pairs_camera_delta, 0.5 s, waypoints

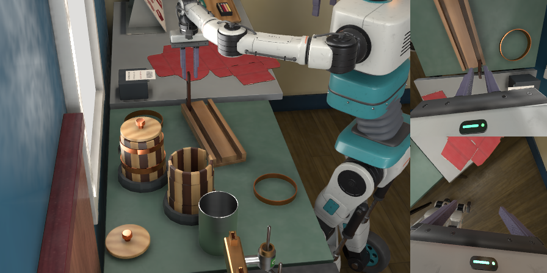R 460 -499 2122, 0 82 57, 62 -45 64, 128. L -55 -225 1985, 0 82 57, -99 10 -14, 30. Base. Camera 1130, 0 -82 -57

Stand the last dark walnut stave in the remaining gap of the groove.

R: position x=+0 y=+0 z=+0 | L: position x=-1 y=+9 z=+9
